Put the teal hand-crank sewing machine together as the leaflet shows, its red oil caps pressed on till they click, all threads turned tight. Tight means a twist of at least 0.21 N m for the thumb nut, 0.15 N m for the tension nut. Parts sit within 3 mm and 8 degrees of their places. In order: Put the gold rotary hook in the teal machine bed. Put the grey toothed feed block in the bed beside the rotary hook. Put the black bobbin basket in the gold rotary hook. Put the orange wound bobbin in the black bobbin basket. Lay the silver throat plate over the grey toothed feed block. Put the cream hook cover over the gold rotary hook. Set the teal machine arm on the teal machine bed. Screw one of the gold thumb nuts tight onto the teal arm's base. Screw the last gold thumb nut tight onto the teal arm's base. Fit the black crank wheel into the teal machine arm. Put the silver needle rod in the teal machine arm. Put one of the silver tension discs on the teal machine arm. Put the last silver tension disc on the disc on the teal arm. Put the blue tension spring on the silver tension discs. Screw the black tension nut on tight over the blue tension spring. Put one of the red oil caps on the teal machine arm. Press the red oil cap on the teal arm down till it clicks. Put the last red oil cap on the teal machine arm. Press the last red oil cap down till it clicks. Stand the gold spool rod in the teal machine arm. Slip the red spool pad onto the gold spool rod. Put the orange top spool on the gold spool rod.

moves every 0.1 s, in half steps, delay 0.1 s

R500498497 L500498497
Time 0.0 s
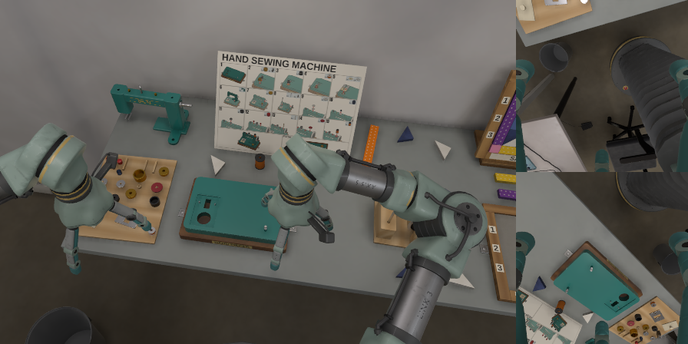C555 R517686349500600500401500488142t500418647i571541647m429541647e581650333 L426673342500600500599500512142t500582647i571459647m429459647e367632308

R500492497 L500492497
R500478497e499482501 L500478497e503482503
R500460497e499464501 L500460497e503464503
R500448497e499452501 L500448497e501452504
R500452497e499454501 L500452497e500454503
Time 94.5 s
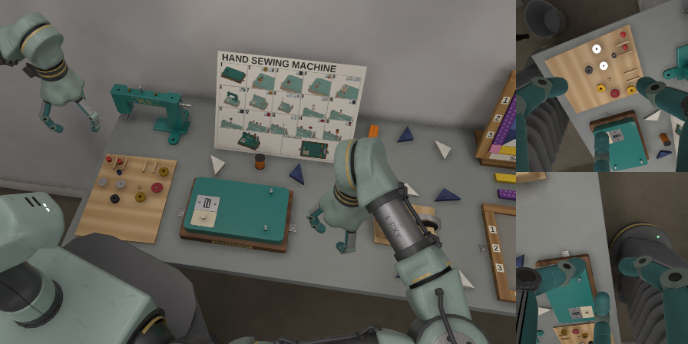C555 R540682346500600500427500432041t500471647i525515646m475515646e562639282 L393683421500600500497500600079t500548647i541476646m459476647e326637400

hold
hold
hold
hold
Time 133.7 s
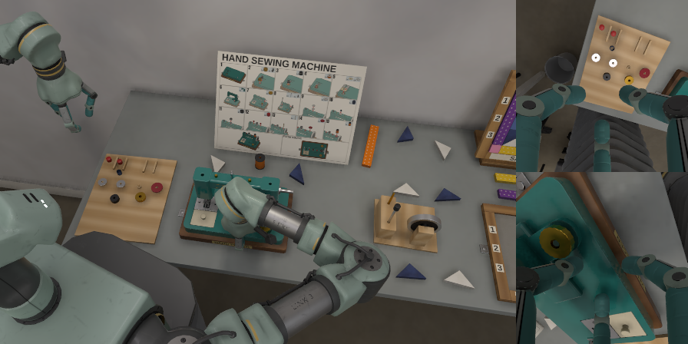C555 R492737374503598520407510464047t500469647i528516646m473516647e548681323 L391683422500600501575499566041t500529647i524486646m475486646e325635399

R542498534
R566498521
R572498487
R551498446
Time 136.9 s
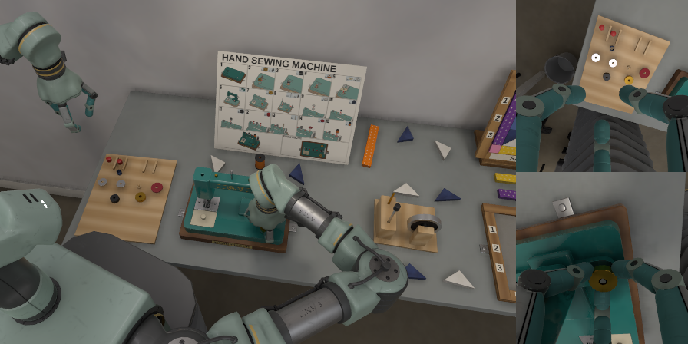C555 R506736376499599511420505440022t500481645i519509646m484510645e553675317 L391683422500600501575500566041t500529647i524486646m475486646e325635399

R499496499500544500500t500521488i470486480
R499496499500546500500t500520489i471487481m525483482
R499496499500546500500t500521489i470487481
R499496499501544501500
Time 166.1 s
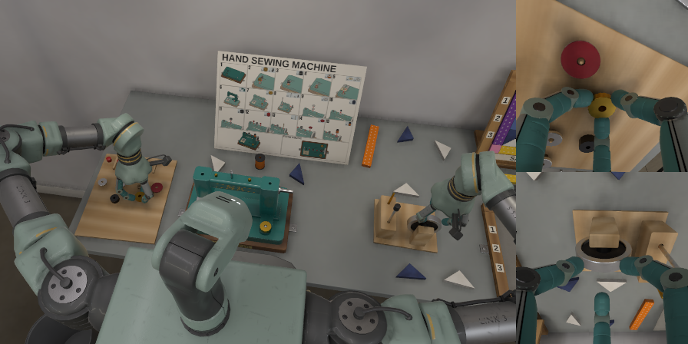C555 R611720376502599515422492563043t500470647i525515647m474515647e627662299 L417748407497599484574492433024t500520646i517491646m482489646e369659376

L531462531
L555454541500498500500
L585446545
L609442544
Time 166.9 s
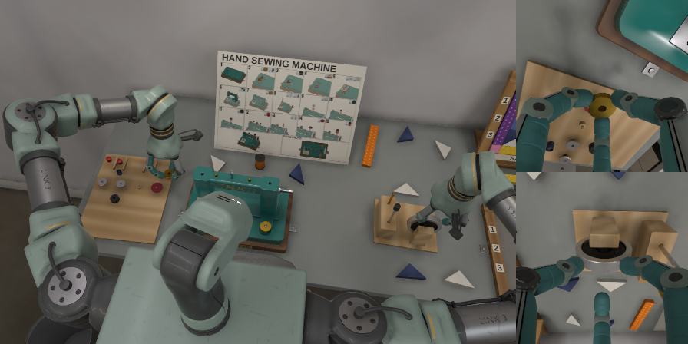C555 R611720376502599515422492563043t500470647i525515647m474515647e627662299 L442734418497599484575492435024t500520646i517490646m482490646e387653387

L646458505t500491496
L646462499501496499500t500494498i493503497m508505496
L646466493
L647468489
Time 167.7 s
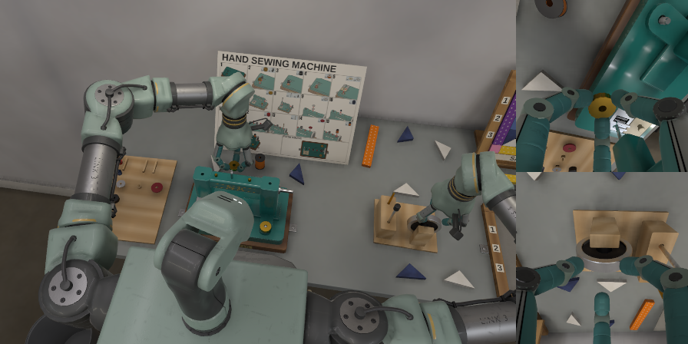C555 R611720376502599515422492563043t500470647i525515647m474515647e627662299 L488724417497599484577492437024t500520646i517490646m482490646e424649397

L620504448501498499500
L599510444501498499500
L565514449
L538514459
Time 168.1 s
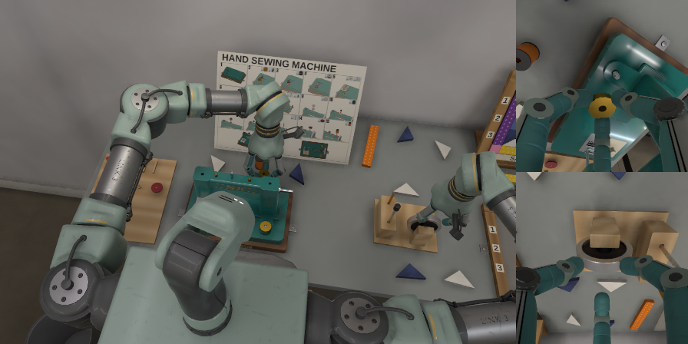C555 R611720376502599515422492563043t500470647i525515647m474515647e627662299 L507725409497599484578492438024t500520646i517490646m482490646e441651396

L516510473
hold
hold
hold
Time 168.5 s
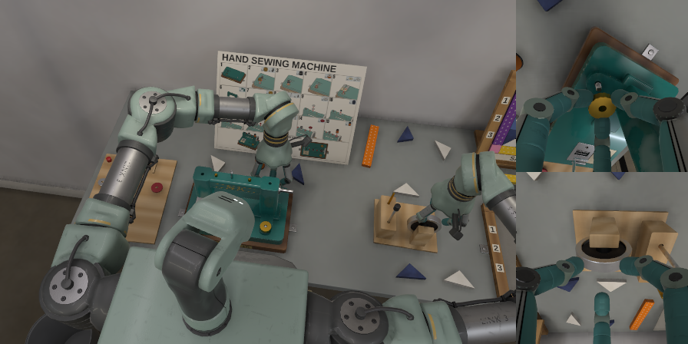C555 R611720376502599515422492563043t500470647i525515647m474515647e627662299 L511727405498599484578492438024t500520646i517490646m482490646e445652396

hold
hold
hold
L496496499
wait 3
L497504497
L497512497
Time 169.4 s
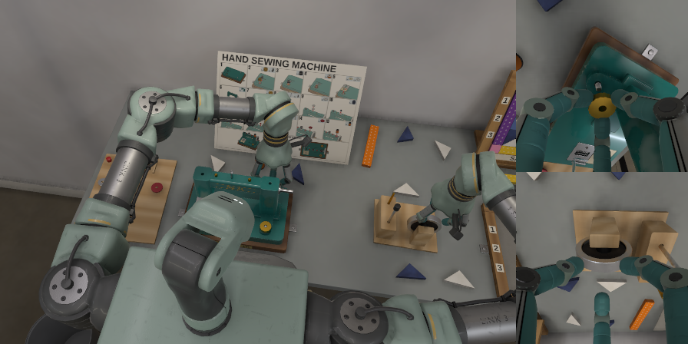C555 R611720376502599515422492563043t500470647i525515647m474515647e627662299 L511727405498599484578492438024t500520646i517490646m482490646e445652396

L496522496t500493497i494504497m508506496
L497528497
L497526497
L497522497
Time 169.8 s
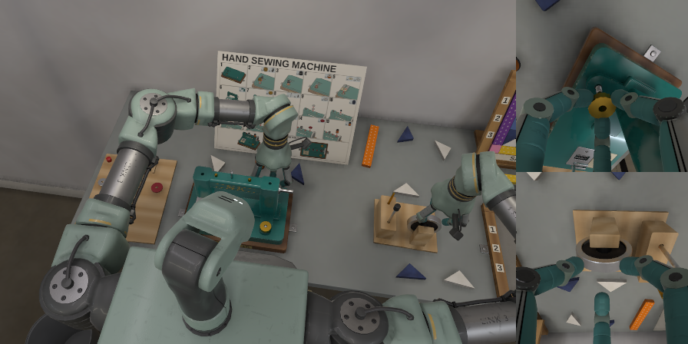C555 R611720376502599515422492563043t500470647i525515647m474515647e627662299 L510729405498599484578492438024t500520646i517491646m482490646e445654396

L497514497
L497510497
hold
hold
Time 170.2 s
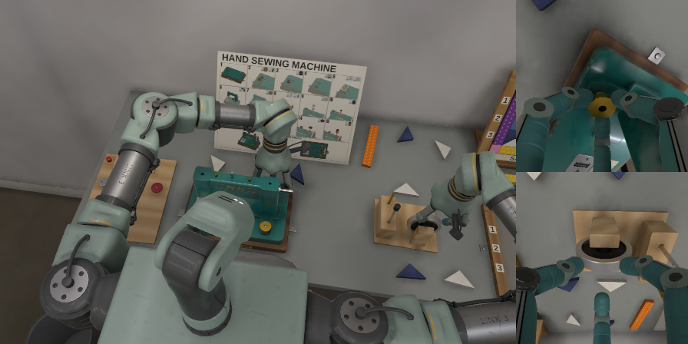C555 R611720376502599515422492563043t500470647i525515647m474515647e627662299 L511733405498599484578492438024t500520646i517491646m482490646e445656396

hold
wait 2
L497498497
Lt499491496i491504496m510508495
L497502497t499484492i482509490m519512489
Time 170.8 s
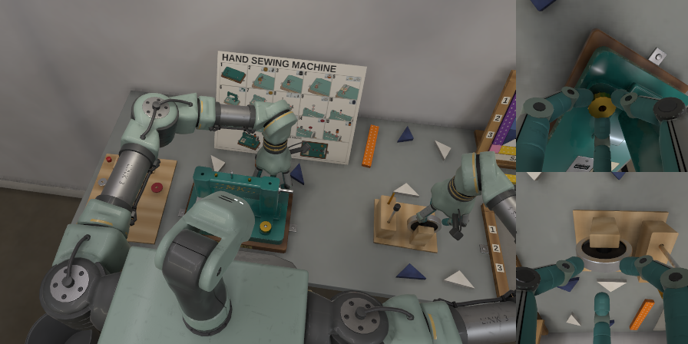C555 R611720376502599515422492563043t500470647i525515647m474515647e627662299 L511733405498599484578492438024t500520646i517491646m482490646e445657396

L497504497t499479489i476513485m525516484
L497506497t499479489i476513485
Lt500484492i482510490m519512489
Lt500495498i494503497m507504497
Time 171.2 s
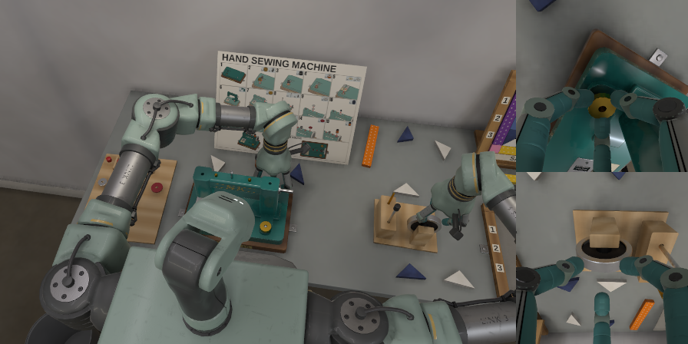C555 R611720376502599515422492563043t500470647i525515647m474515647e627662299 L511734405498599484578492438022t500519646i517492645m483490646e446657396

Lt500501500i501499500m499499500
L493498499496500501500t500502500i502498500m498499500
L492498500493500501500t500503500i503498500m497498500
L490498501492498503500t500504500i503498500m496498500
L490500504493498501500t500510500i509494500m492496500
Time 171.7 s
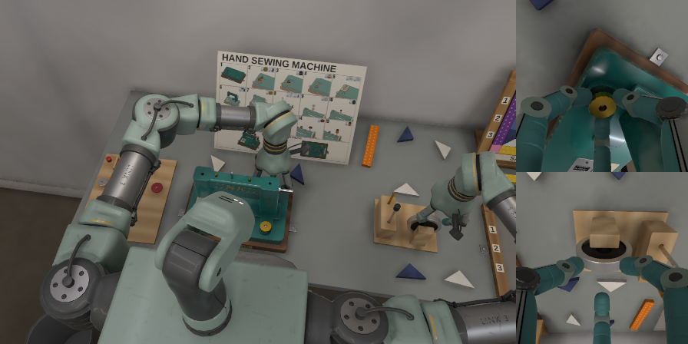C555 R611720376502599515422492563043t500470647i525515647m474515647e627662299 L510734405497598483578491439028t500522646i519490646m481489646e446658396

L489502506t500511500i508494501
L482504504497500500500t500509500m495497501
L460504497t500503500
L435500491t500499500
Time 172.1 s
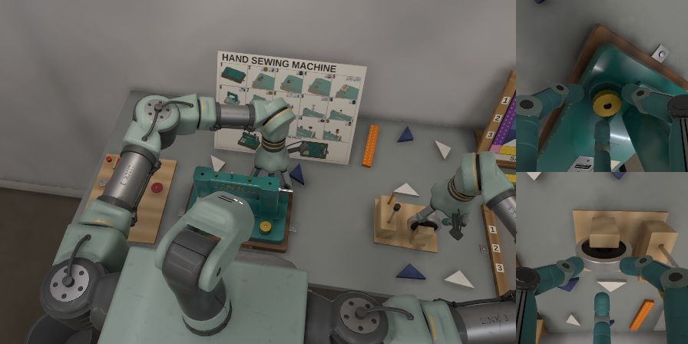C555 R611720376502599515422492563043t500470647i525515647m474515647e627662299 L509735406497598480579490440047t500533646i527485646m474485646e446659396

L424498511
L431496541t500497500
L467498566t500495500
L510498572
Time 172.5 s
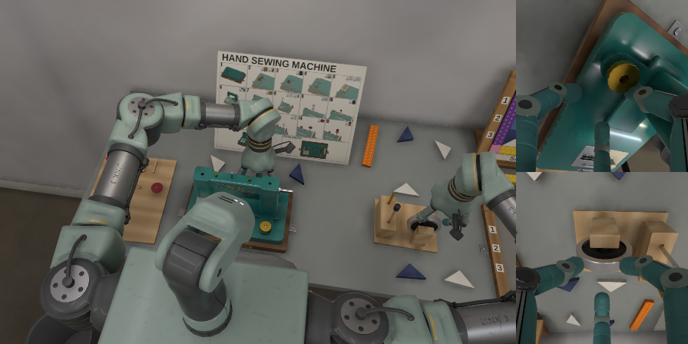C555 R611720376502599515422492563043t500470647i525515647m474515647e627662299 L499735407497598479579490439050t500535647i528484647m473484647e437658397

L551500543t500499500
L572498504
L561496459t500501500
L530496431e507506499
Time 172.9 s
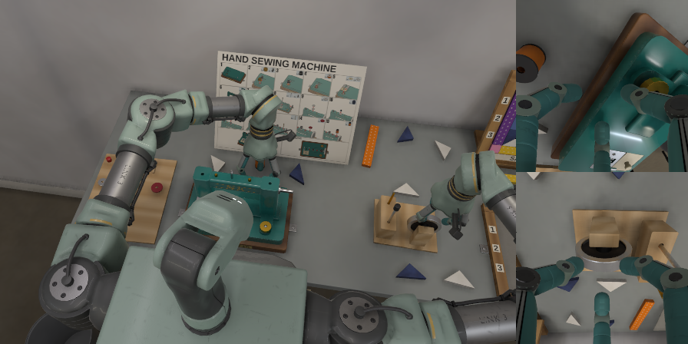C555 R611720377502599515422492563043t500470647i525515647m474515647e627662299 L504736416497598479579490439047t500531647i528484647m473484647e445659396

L482496428e462504507
L441498440
L418496488
L424498534t500496499
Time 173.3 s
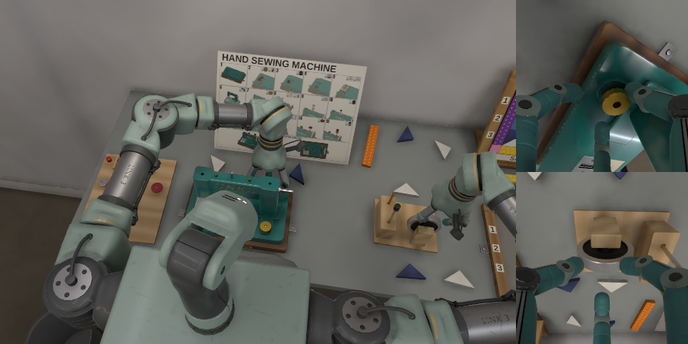C555 R611720376502599515422492563043t500470647i525515647m474515647e627662299 L506736406497598479579490439051t500536648i528484647m473484647e442659397

L462498566t500495499
L508500574t500495499
L552498544t500498500
L574498503t500500499
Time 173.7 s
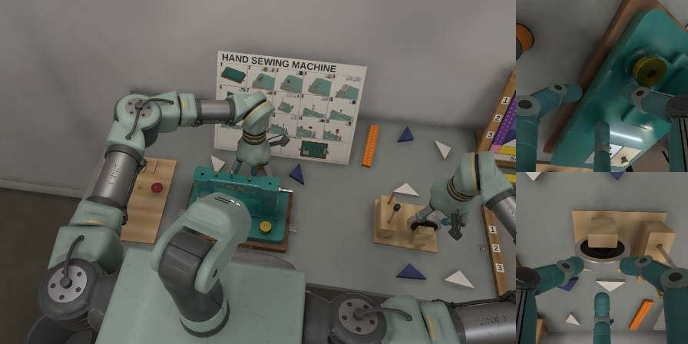C555 R610719376502599515422492563043t500470647i525515647m474515647e627662299 L498736413497598479579489439048t500532647i528484647m473484647e438659397

L560496458t500501500
L527496431
L479496428
L438498443t500503501
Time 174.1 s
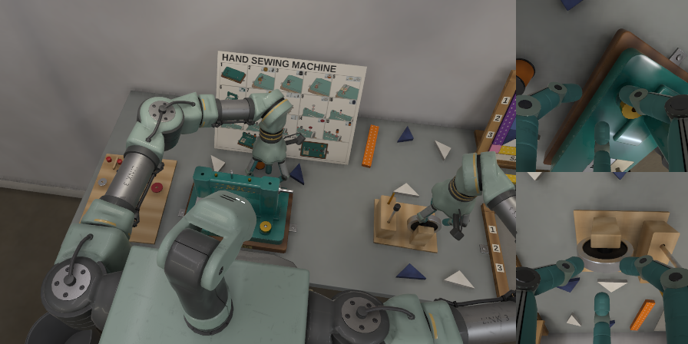C555 R611720376502599515422492563043t500470647i525515647m474515647e627662299 L509736412497598480579490439046t500530646i528484647m473484647e447659396

L418498488
L424498534t500496499
L464498566t500494499
L510498572t500495499
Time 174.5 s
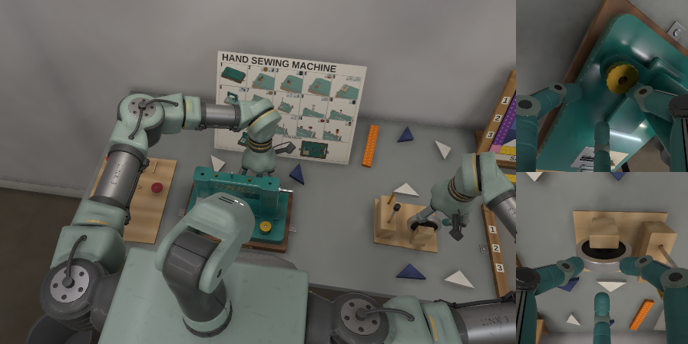C555 R611719376502599515422492563043t500470647i525515647m474515647e627662299 L499736407497598480579490439050t500535647i528484647m473484647e437658397

L552498544t500498500
L571498503
L558496459t500501500
L528496429
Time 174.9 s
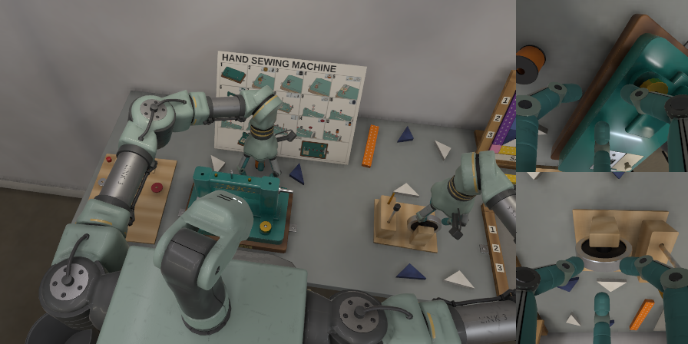C555 R611720377502599515422492563043t500470647i525515647m474515647e627662299 L506736415497598479579490439047t500531647i528484647m473484647e447659396

L480498429
L439498442t500503501
L421498488
L426496528t500496499
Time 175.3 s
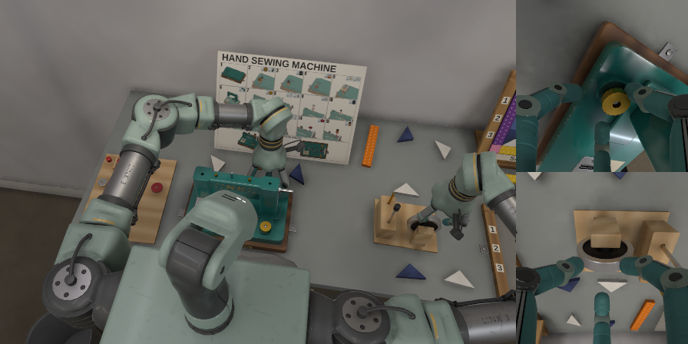C555 R611720376502599515422492563043t500470647i525515647m474515647e627662299 L506736406497598480579490439051t500536648i528484647m473484647e443659397

L450498541t500494499
Lt500494498
Lt500497499
Lt500500499
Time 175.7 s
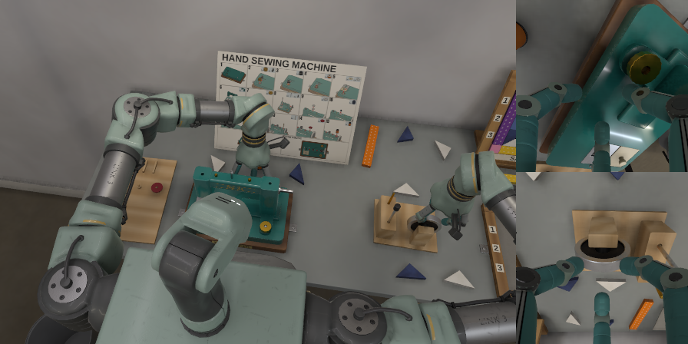C555 R610720376502599515422492563043t500470647i525515647m474515647e627662299 L497736411497598479579490439048t500532647i528484647m473484647e436658397

Lt500501501
hold
hold
hold
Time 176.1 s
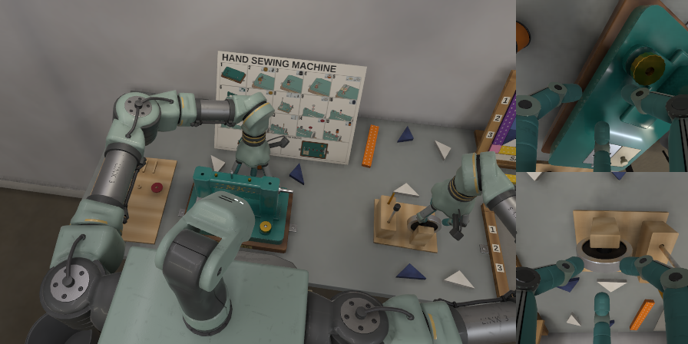C555 R611720376502599515422492563043t500470647i525515647m474515647e627662299 L497736411497598479579490439047t500532647i528484647m473484647e436658397

L513498524
L531496540
L555496533
L569496502
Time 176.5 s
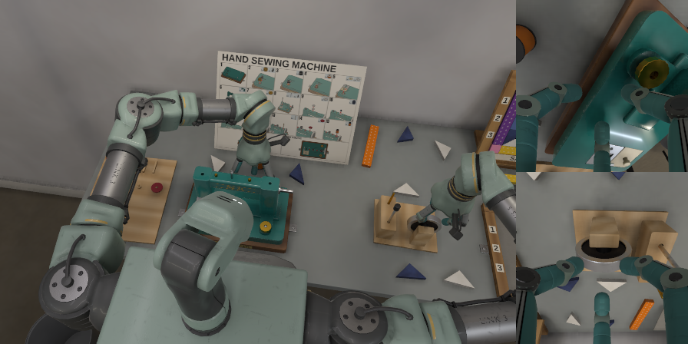C555 R611720376502599515422492563043t500470647i525515647m474515647e627662299 L498736414497598479579490439047t500532647i528484647m473484647e438658397

L557498461
L528496432
L483496429t500503500
L444496438t500505501
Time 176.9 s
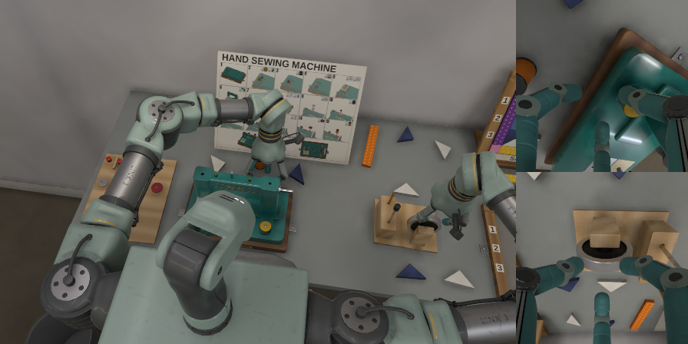C555 R611720377502599515422492563043t500470647i525515647m474515647e627662299 L508736413497598480579490440045t500528646i528484647m473484647e447659396

L417498479t500501500
L422496529t500496499
L462500564t500494499
L507500575t500493498
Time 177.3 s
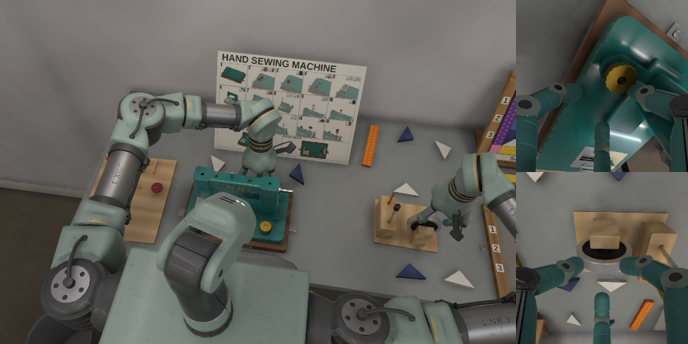C555 R611719376502599515422492563043t500470647i525515647m474515647e627662299 L500735407497598480579490439051t500537648i528484647m473484647e437658397

L551502545t500498500
L572498504
L558496459
L527494431e507508499
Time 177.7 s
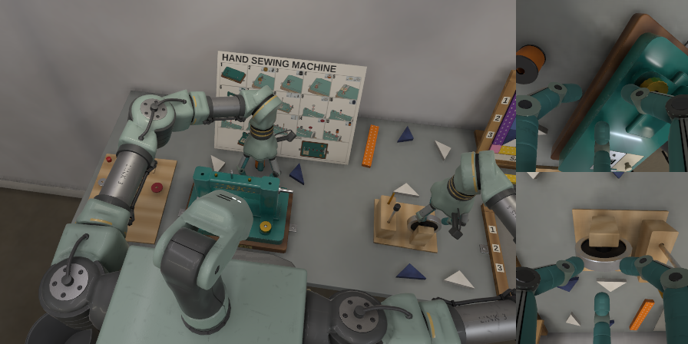C555 R611720377502599514422492563043t500470647i525515647m474515647e627662299 L504736416497598479579489439048t500532647i528484647m473484647e445659396

L479496431t500501500
L441498446
L419498490
L426496534
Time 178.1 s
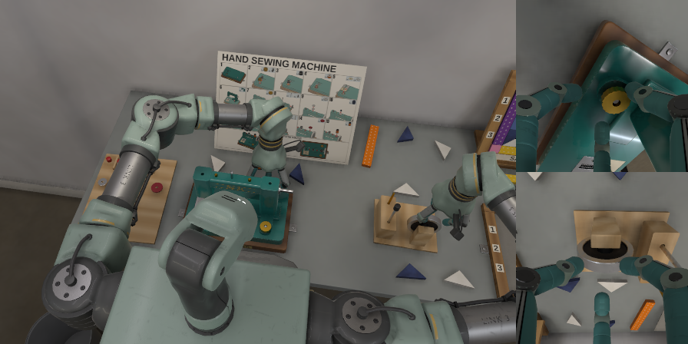C555 R611720376502599515422492563043t500470647i525515647m474515647e627662299 L506736407497598479579490439051t500537648i528484647m473484647e443659397

L463498565t500494498
L505498574t500493498
L549498544t500497499
L569498504t500500501
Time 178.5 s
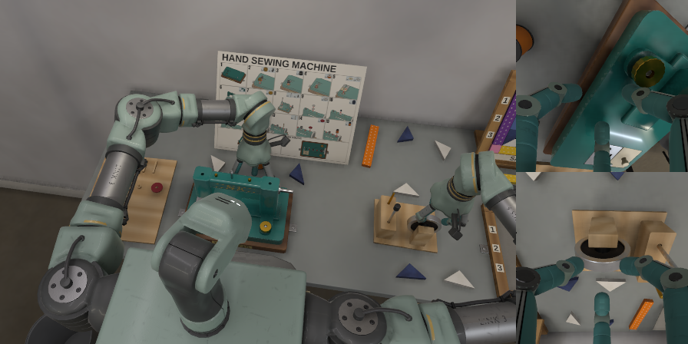C555 R610720377502599515422492563043t500470647i525515647m474515647e627662299 L499736415497598479579489439047t500531646i528484647m473484647e442659397

L558496459t500502501
L527496431
L480496429
L441498443
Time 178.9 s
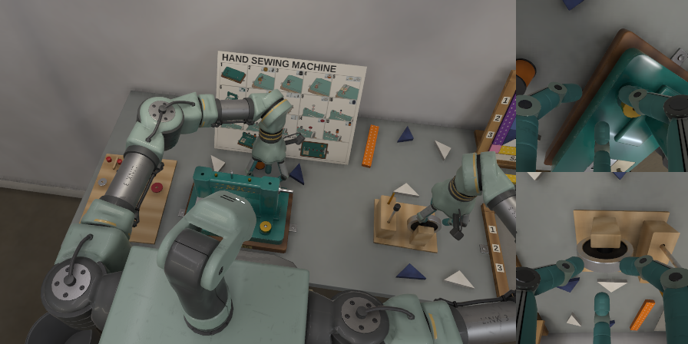C555 R611720377502599515422492563043t500470647i525515647m474515647e627662299 L509736411497598480579490440048t500532647i528484647m473484647e446659396

L419498490
L425498532
L463498565t500494499
L505498574t500493498
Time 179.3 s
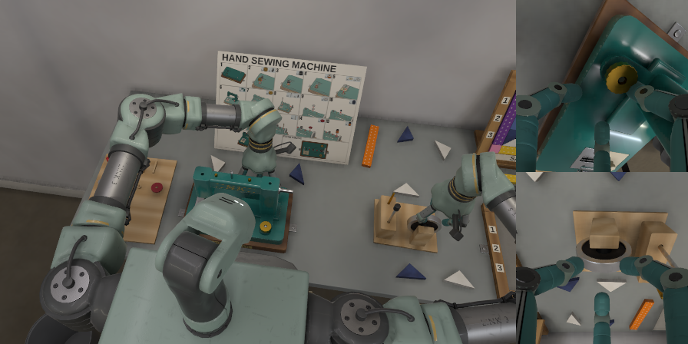C555 R611719376502599515422492563043t500470647i525515647m474515647e627662299 L500736407497598479579490439051t500537648i528484647m473484647e437658397

L549498544t500497499
L569498504t500500499
L558496459t500501501
L527496431
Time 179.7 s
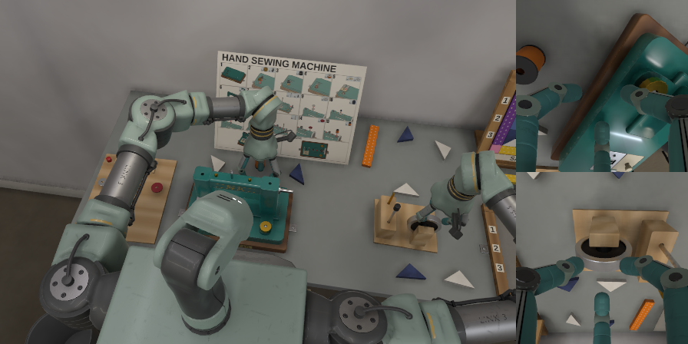C555 R611720377502599515422492563043t500470647i525515647m474515647e627662299 L504736416497598479579490439047t500531646i528484647m473484647e445659396

L480496429t500503501
L441498443
L421498488
L426498528
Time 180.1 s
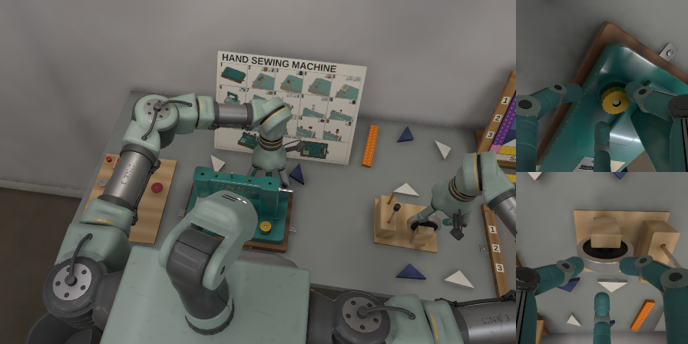C555 R611720376502599515422492563043t500470647i525515647m474515647e627662299 L506736407497598479579490439051t500537648i528484647m473484647e443659397

L450498541t500494499
Lt500493499
hold
L496498501t500499500
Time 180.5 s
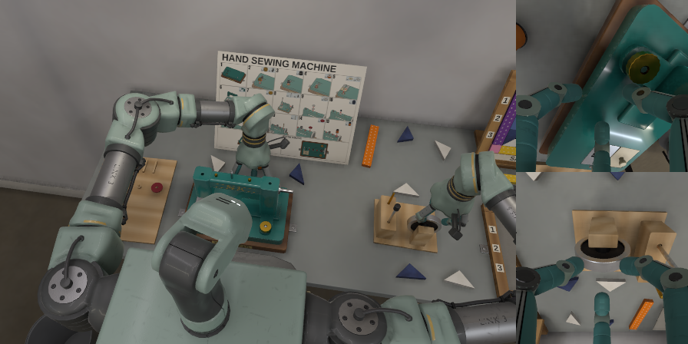C555 R611720377502599515422492563043t500470647i525515647m474515647e627662299 L497736411497598479579490439047t500531647i528484647m473484647e436658397

Lt500501500
hold
hold
hold
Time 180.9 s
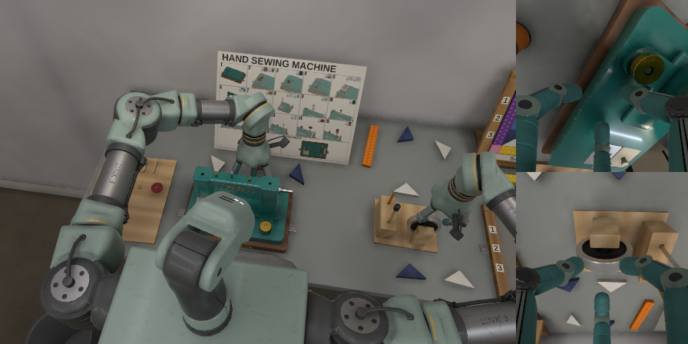C555 R611720376502599515422492563043t500470647i525515647m474515647e627662299 L497736411497598479579490439047t500531647i528484647m473484647e436658397

L511498523
L531498540
L556498531
L572498502
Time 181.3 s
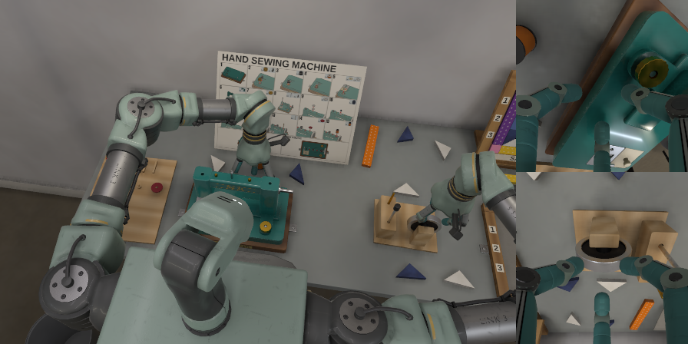C555 R611720376502599515422492563043t500470647i525515647m474515647e627662299 L498736414497598479579490439048t500532647i528484647m473484647e439658397

L560498458
L530498431
L480498426
L439498439t500504501
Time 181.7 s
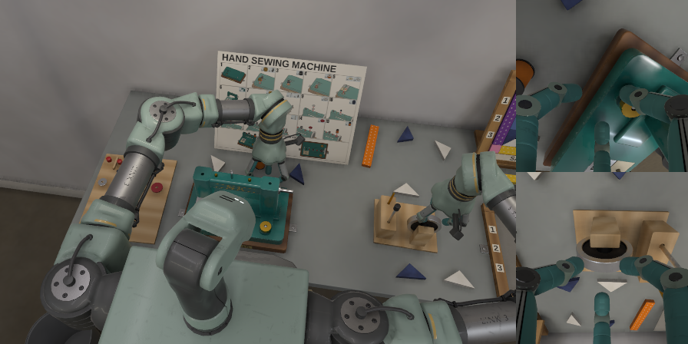C555 R611720377502599515422492563043t500470647i525515647m474515647e627662299 L508736412497598480579490439046t500529646i528484647m473484647e447659396

L415496486
L422496532t500496499
L463498568t500495499
L510500575t500496499
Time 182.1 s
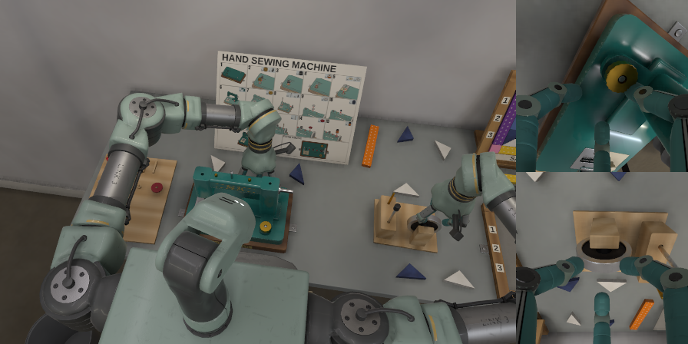C555 R611719376502599515422492563043t500470647i525515647m474515647e627662299 L499736407497598480579490439050t500535647i528484647m473484647e437658397

L555500544t500499500
L574498503
L557496461
L527494434t500496500i496502500m504502500
